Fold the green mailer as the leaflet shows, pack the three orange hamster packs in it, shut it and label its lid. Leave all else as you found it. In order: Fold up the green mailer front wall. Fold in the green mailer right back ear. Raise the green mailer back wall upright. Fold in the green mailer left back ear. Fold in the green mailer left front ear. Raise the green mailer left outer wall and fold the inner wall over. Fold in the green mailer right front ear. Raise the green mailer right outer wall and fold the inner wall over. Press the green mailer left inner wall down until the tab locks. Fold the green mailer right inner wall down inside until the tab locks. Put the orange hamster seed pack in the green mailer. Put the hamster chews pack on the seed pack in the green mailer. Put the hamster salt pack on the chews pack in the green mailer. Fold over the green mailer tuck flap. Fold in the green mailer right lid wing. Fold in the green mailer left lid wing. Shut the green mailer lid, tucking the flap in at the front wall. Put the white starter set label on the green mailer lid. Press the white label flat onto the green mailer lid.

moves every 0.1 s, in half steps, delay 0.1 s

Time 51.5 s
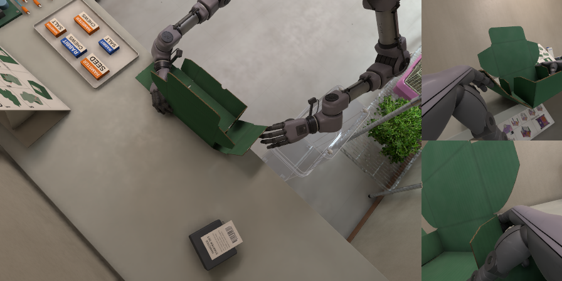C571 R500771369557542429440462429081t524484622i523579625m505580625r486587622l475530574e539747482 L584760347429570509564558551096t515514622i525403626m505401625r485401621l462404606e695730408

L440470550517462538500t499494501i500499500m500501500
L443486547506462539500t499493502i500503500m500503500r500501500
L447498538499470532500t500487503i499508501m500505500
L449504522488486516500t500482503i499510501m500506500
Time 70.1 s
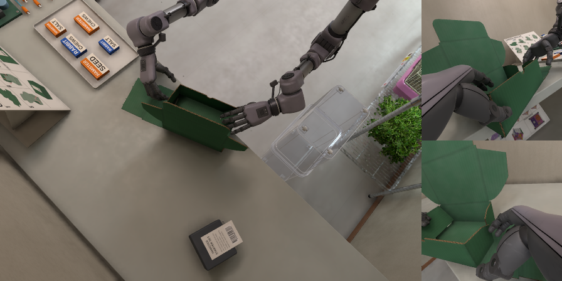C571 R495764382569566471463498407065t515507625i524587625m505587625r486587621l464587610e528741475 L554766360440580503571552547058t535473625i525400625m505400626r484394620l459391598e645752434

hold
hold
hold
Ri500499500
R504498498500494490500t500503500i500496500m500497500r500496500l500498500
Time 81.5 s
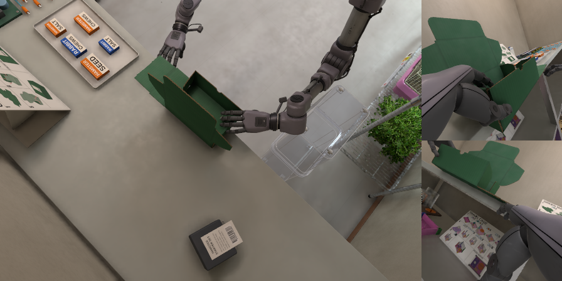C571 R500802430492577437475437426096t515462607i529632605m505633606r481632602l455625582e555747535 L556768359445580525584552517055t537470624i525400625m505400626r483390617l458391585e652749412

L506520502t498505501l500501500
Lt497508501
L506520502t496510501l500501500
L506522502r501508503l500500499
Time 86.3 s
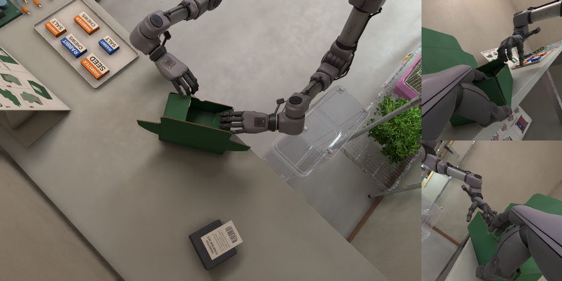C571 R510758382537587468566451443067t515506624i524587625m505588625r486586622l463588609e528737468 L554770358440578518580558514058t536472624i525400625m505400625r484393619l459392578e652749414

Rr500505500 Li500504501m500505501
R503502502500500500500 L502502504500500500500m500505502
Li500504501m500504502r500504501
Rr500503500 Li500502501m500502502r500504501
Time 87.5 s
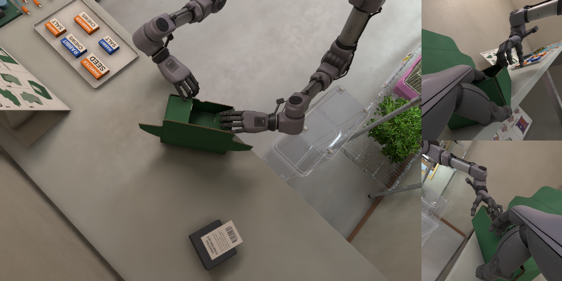C571 R510760382530592474570460440067t515505624i524587625m505588625r485589621l463592608e531737464 L554770358440578518580559513059t536472624i526398625m505399625r484398621l459393578e652749414

R507520498522500511500r500498501l500502499 L506516502i500503501l500501500
Rr500497502 L508514503i500504501r500505501
Rl500501499 Li499505501
Rr500496501
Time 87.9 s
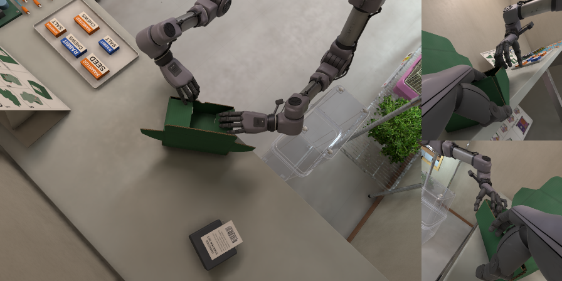C571 R510760381522596482572472437067t515505624i524587625m505588625r485591621l462593608e534735460 L553771358439578517579559513058t536472624i525399625m505400625r484398620l459394578e652749414

Rr500495501 Li500504501
Lt490500501
Rl500501499 Li500502501
Rr500495501 Lt490500500i500501500
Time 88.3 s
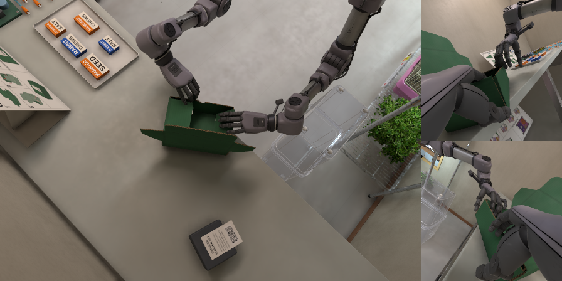C571 R510761381522596482572472437067t515505624i524587625m505588625r485590622l462592608e534735460 L553771358439578517580559513057t530472625i525401626m505400625r484398620l459394578e652749414

Rr501494501 Lt490499500
Lt490499500
Rr501494500 Lt492499500
hold
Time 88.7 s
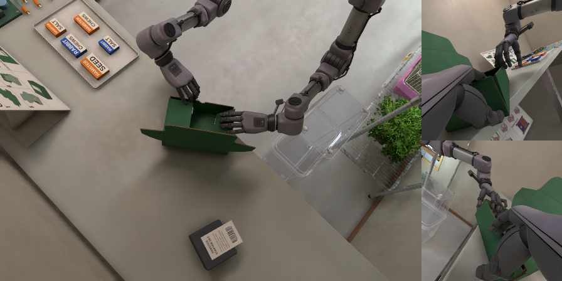C571 R510761381522596482572472437067t515505624i524587625m505588625r485589622l463591608e534735460 L553771358439578517580559513056t517471625i525401625m505400625r484398620l459394578e652749414

Rr501494500 Li500501501
Li500502501
Rr501493500
Rl499503498 Lr500505501
Rl499503498 Li500505501r500505501
Lr500505501
L506512502504500495500i500505501
R505516504 L503504500499504492500
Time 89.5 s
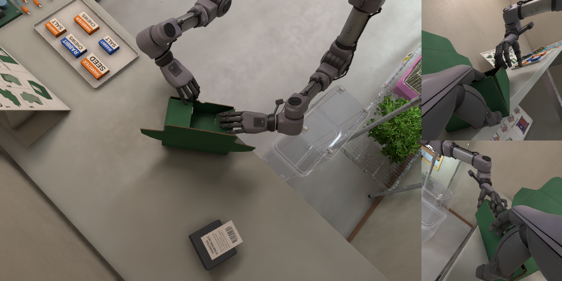C571 R511761381522596482572472437067t515505624i524587625m505588625r485589622l463592608e534735459 L553771358440578517580559513056t515471625i525402626m505400625r484399620l459394579e652749414

R505514504r501492500 L500496497494508485500i500502501r500504501
L494490491491512478500i500499500r501506501
R502512504 L490488483487512473500i500496499
L489488474486512472500
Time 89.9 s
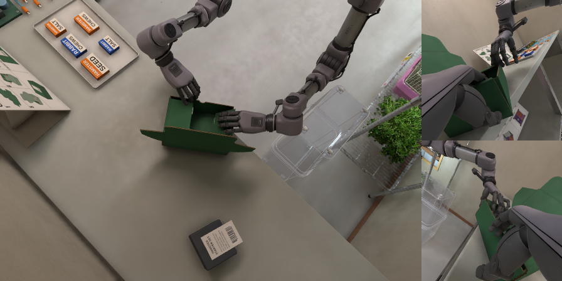C571 R511761381522596483572472437067t515505624i524587625m505587625r486588622l463592608e535735459 L553769356450585516587550504055t515471625i525403626m505400625r485402621l459394579e647749412

R502512504 L490488470486512472500
L489486467486512472500r500503501
Rm500501500 L491490471491510476500
L494494478495506484500i500501500
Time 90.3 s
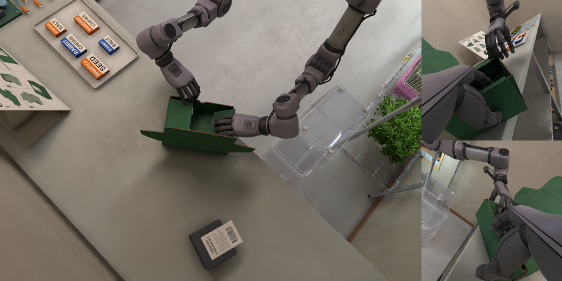C571 R511761381522596484572473436067t515505624i524587625m505587625r486588622l462592608e534734459 L551767349470595510595531491056t515471625i525400625m505400625r485404622l459394579e634747405

Rm500502501 L497496488497502490500
R502512504 Lt500500499
Rr501492500 Lt500503499
L503502500t500504500
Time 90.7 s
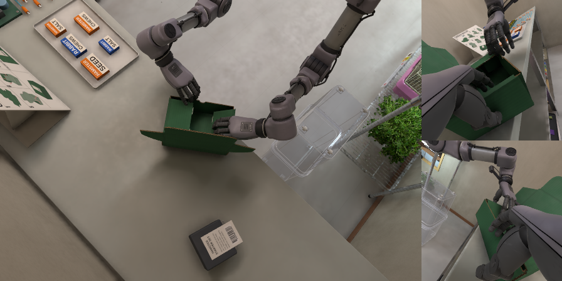C571 R511761381522596484572473437067t515505624i524587625m505587625r486588622l462592608e534734459 L550766347476597509596525489056t515472624i525401625m505400625r485404622l459394579e628744402

Rm500503500 Lt500504500
L502502501501498498500t500503500i500502500m500501500r500499500l501503508
L500504500499498494500t500499500i500505500m500505500l504516522
L498506499500500490500t500499500i500505500l507533528
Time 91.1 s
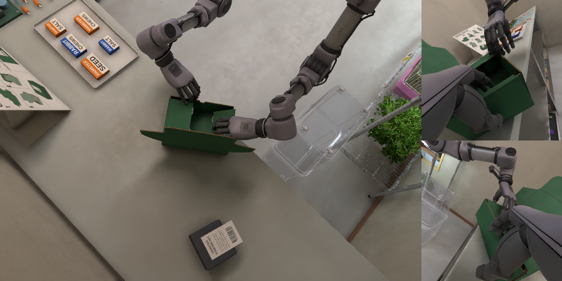C571 R511761381522596484572473436067t515505624i524587625m505587625r486588622l462592608e534734459 L550766347476597509596525490060t515476624i525402625m505400625r485403622l459395584e628744402

L498508499502500491500i500500501m500499500l507532521
Rm500503500 L500510500500500493500t500499500i500498500m500498500
Rr501491500 L502512501500500493500l501505502
Rm500504500 L503512502502500494500i500498500
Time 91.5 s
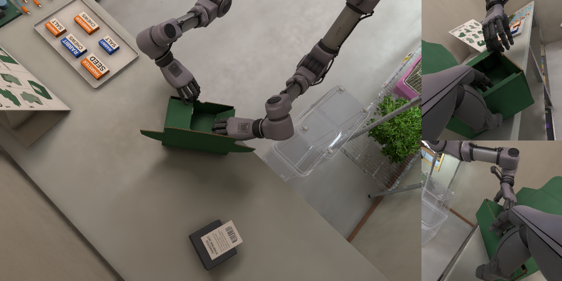C571 R511761381522596484572473437067t515505624i524587625m505587625r486588622l462592608e534734459 L549767346482598509598519489057t515474624i525403626m505401625r485403622l466425609e624744402

L505514504502500494500
L503514502502500494500t500499500l500501500
L503512502502500494500i500499500l500501500
Rm500504501 L504510501501500496500
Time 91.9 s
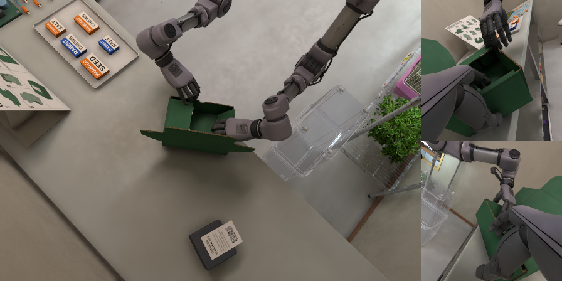C571 R511761381522596484572473437067t515505624i524587625m505587625r486588622l462592608e534734459 L550769346486598509598515489058t515474624i525401626m505401625r485403622l466423609e623743402

L506510502501500496500t500499500
L506510502501500496500
L506510502
L506510502501500496500l500502500
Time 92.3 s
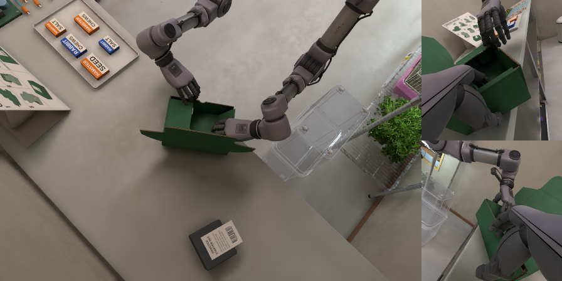C571 R511761381522596484572473437067t515505624i524587625m505587626r486588622l462592608e534734459 L550770346488599509598513489057t515473624i525400626m505401625r485403622l465422609e622743402

L506510502
L506510502
Rm500504500 L509508502t501496499i500504501m500502500r500501500l497485499
Rr501490500 L509508502501500496500t502484495i499510502m500506500r500502500
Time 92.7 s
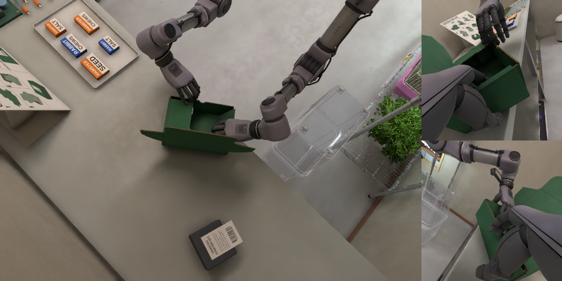C571 R511761381522596484572473437067t515505624i524587625m505587626r486588622l462592608e534734459 L551771346489599509599512488057t515473624i525400626m505401625r485403622l465420609e621743402

Rm500505500 Lt503473489i499517502m500510500r500504500
L504502501t503475489i499517501m500510500r500505500l500499500
Lt502480491i499515500m500508500r500505500
L499498502500500500500i499512499m500506500r500505500
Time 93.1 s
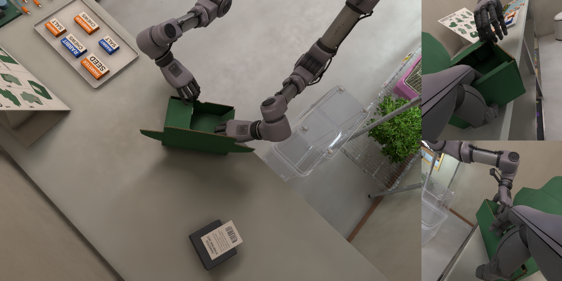C571 R511761381522596484572473436067t515505624i524587625m505587625r486588622l462592608e534734459 L553773346492599509599509488029t516456619i524413628m505412625r485408622l462407608e622743402

Lt503484493i499511498m500505499r500505500l500502501
Lt503483493m500505499r500505500l500502501
Lt503482492i500509498m500505499r500505500l500502501
Lt503480491i500510498m500506499r500505500l499502501
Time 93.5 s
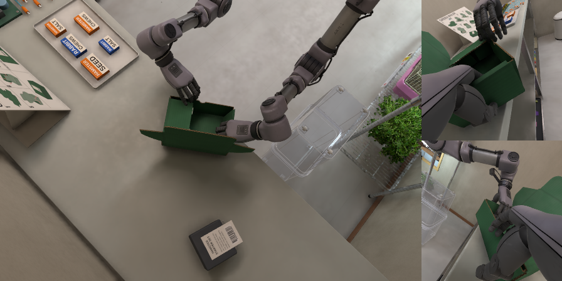C571 R511761381522596484572473436067t515505624i524587625m505587625r486588622l462592608e534734459 L553773346492599509599509488021t515454620i524419626m505417625r486414622l463409608e622743402

Lt504479490i500511498m500506499r500505500l499502501
Lt504478490r500505500l499502501
Rm500506500 Lt504477489i500509499m500505500r500505499l499502500
L493498502500498503500i500509499r500505499l499502500
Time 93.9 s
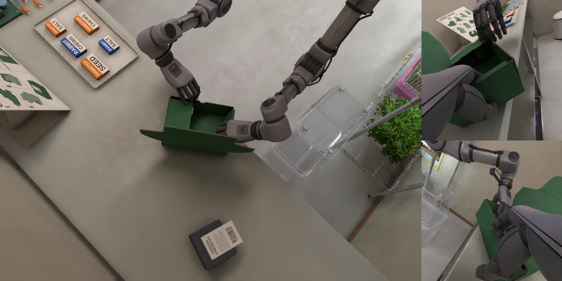C571 R511761381522596484572473436067t515505624i524587625m505587625r486588622l462592608e534734459 L553772346493599509599508488017t515453620i523422625m505421624r486420622l463410609e622743402

Li500508499r500502500l498501500
Li500507499m500503499r500499500l498499500
Li500507499l497498499
Rr501490500 L496500502i500507499l497499499
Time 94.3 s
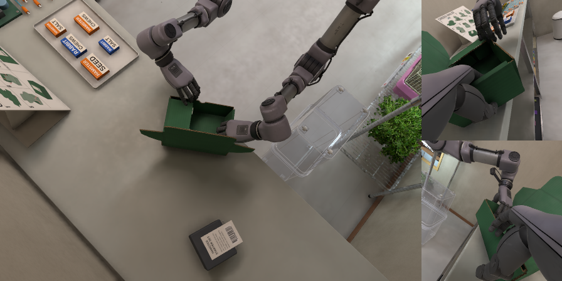C571 R511761381522596484572473436067t515505624i524587625m505587625r486588622l462592608e534734459 L553772346494599509599507488016t515453621i523423625m505422625r486421621l463412609e621743402

L498500503t505478488i500507499r500503500l497501500
L499498502i500507499l497503501
L500498503i500508499r500502500l497504501
Rm500506500 Lt505477488i500510498m500506499r500504500l497503501
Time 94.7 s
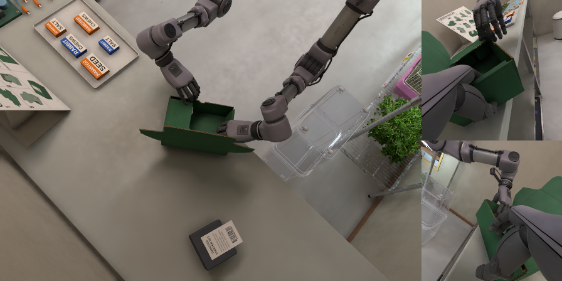C571 R511761381522596484572473436067t515505624i524587625m505588625r486588622l462592608e534734459 L553772346493599509599508488015t515452621i523423625m505422625r486422621l463411609e622743402

L502500501i500510498l496502500
Li500510499l496501500
Rr501489500 Lt505477488i500509499r500504499l496502500
Li500509499l496502500
Li500509499l496502500
Lt504481490i501508499m500504499l496502500
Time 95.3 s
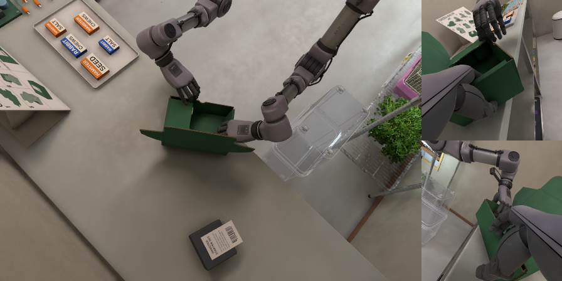C571 R511761381522596484572473436067t515505624i524587625m505588625r486588622l462592608e534734459 L554772346493599509599508487013t516451621i523423626m505422625r487423621l463412609e622743402

L499500502503496502500t504486493i501505499m500503499r500503500l495503500
L497498500508496503500t503489495i501503499m500502499r500502500l495503500
L497498500509496504500t503492497i502501500m500501500l495502500
L497498500512496504500t503492497i502500500l495502500
L496498502515496504500t502493497i502499500m499500500l495502500
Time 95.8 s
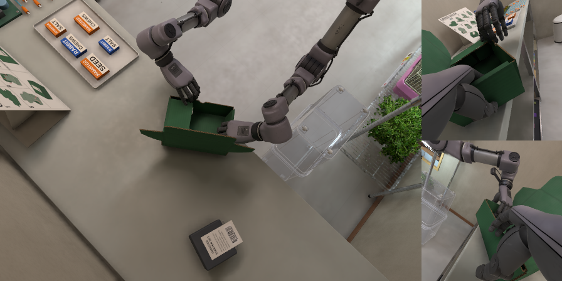C571 R511761381522596484572473436067t515505624i524587625m505588625r486588622l462592608e534734459 L553772346492599512599509489016t516453622i523422625m505422625r486422622l464414608e623743401

L496500502515496504500i502500500r500502499l496502500
L496500502518496503500t503491497i500503500l496503500
L496500502516496502500t504490496i500502500r500502500l496503500
Rm500507500 L497500500513496502500t502489496l501505501
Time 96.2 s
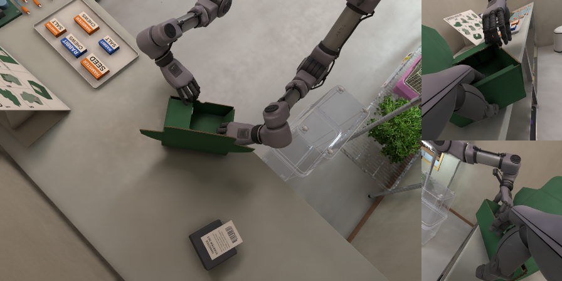C571 R511761381522596484572473436067t515505624i524587625m505588625r486588622l462592608e534734459 L552771346490597522599512492020t515457624i523422625m505421625r486422621l464415608e623741397

Rl500502499 L499500502513496502500t502487495r500501500l501505501
L499502502t502487495r500502500l501505501
Lt503487495
Rr501488499
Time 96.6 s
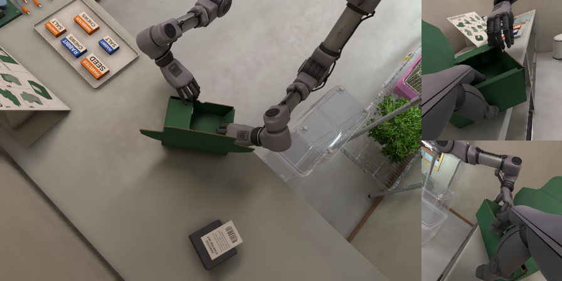C571 R511761381522596484572473436067t515505624i524587625m505588625r486588622l463592608e534734459 L552771346489595528599513493023t513460624i523423625m505421625r486421622l465420609e624740396

hold
Li500503500m500503501r500505500
Lr500503501
Rl499503498
Li500503501m500503501r500501500
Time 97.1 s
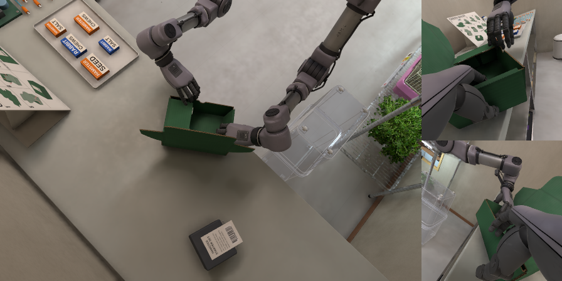C571 R511761381522596484572473436067t515505624i524587625m505587625r486588621l463592608e534734459 L552771346489595528599514493021t513460624i523425625m505424626r487423623l465421609e623740396

Rr501489500
Lm500503501
Li500503500m500503501r500502500
hold
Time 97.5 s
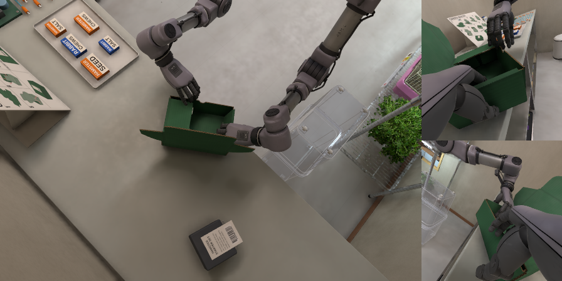C571 R511761381522596484572473436067t515505624i524587625m505588625r486588622l463592608e534734459 L552771346489595528599514493019t513460624i523427626m505425627r487424623l465421609e623740396

Rm500507501r501488500
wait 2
Rm500507500
L504504501
hold
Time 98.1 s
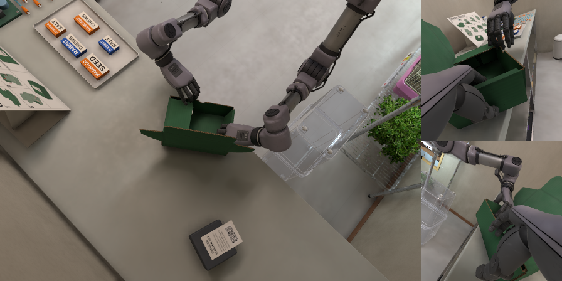C571 R511761381522596484572473436067t515505624i524587625m505588626r486588622l463592608e534734459 L552771346489595528599514493018t513460624i523428626m505426628r487425623l465421609e623740396

L504504501
Lr500501500
hold
L504504501
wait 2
Li499508500m500512498r501510499
Li499507500m500511498r501507501
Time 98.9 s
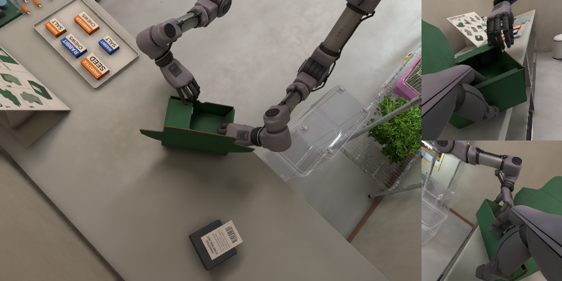C571 R511761381522596484572473436067t515505624i524587625m505588626r486588622l462592608e534734459 L552771346489595528599513493018t513460624i523428626m505427628r487425623l465421609e624740396

Rr501487499 Li500505501m500508499r501506502
Li500501500m500504499r501507501l500501500
Rm500507499 Lt503485495r501509500
hold
Li500502500
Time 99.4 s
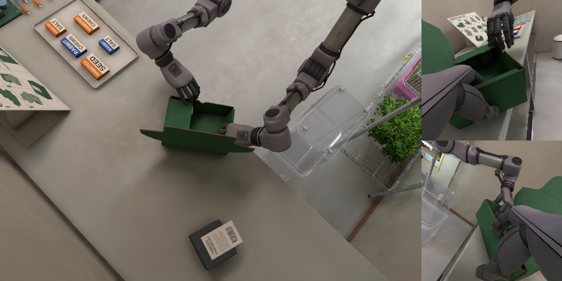C571 R511761381522596484572473436067t515505624i524587625m505588625r486588622l462592608e534734459 L552771346489595528599514493014t513461625i522432627m505432628r487431625l465422609e624740395

Rm500507500
hold
Rr501487500
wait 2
Rm500507501 L507508500t502493498i499511497m500507497r501513496l500501500
L507510500t503487496i499514496m500509497
L509514502t503481493i499515495m500509496r501512496l500502500
Rm500506500 L510516503i499513497r501510497
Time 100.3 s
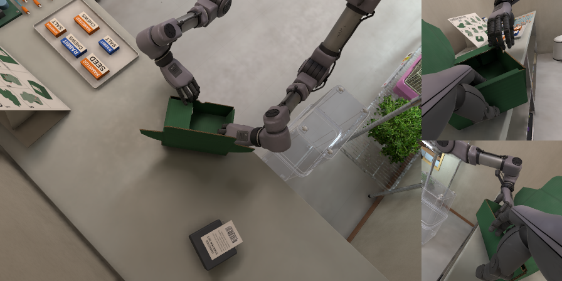C571 R511761381522596484572473437067t515505624i524587625m505588626r485589622l462592608e534734459 L551771346488595528599515493012t513462625i522436626m505434627r488434625l465422609e624740395

R504508505r501486499 L510518503i499512497m500506498r501509497
R504502505 L511520506l500501500
R505498504 L511524506
R504494505 L511528508t503481493i499514496m500507497r501509497l500502500
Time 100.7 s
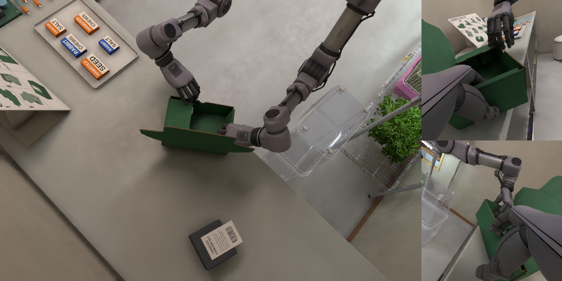C571 R511760381522596485572473436067t515505624i524587625m505588626r486588622l463592608e535734459 L551771346487595528599515493012t513462625i522436627m505434627r488434624l466423609e624741396

R502492504 L511530508
R501492506m500505500 L511532508
R501494506
Rr501488499 L510532510
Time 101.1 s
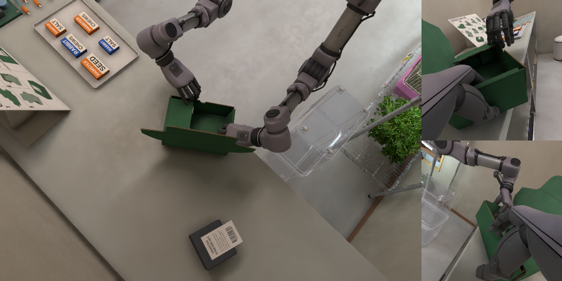C571 R511759381522597486572474436068t515505624i524587625m505589626r486587622l463592608e535734458 L551771346487595528599516493012t514462625i522436627m505435626r488434624l466425609e624741396

Rm500504500
hold
Rm500503500
Rr501489498
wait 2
R498502506m500502500 L510522507501498496500t502490497i499507498m500504499r500504499l500501500
R498504506r501490498 L508514506t500501500i500501500m500501500r500501500l500499500
R498506506 L506504505500498497500i500499500m500499500r500499500
